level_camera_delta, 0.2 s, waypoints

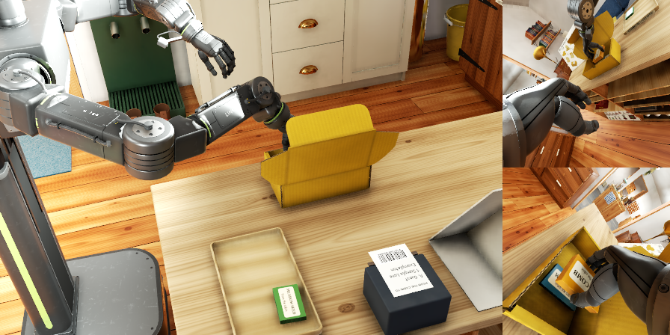R 65 813 1070, 7 98 -18, 97 -2 25, 53, tips 13 7 104, 18 72 106, 3 73 105, -11 73 102, -23 69 92. L -136 741 1360, 27 96 0, -75 21 63, 31, tips 12 -17 104, 18 -60 105, 3 -61 105, -11 -61 102, -23 -62 92. Base. Camera 896, -4 62 79, 100 7 0

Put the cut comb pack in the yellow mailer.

R505540498499500502485t500519498i500490500m500494499r501497500l500500500 L500500500500500500499t500500500i500500500l500500500 B500500500
